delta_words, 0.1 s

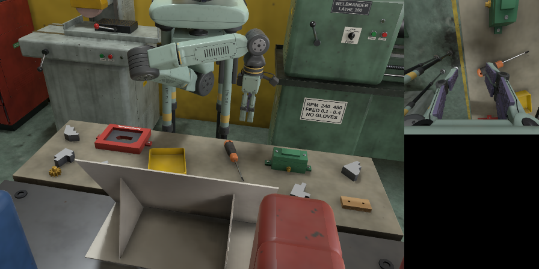R 178 553 1022, 0 100 0, -26 0 -97, 58. Base. Camera 1594, 2 54 84, 100 -3 0

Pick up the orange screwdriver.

R left 20 down 14 near 25 cw 26 B500500500
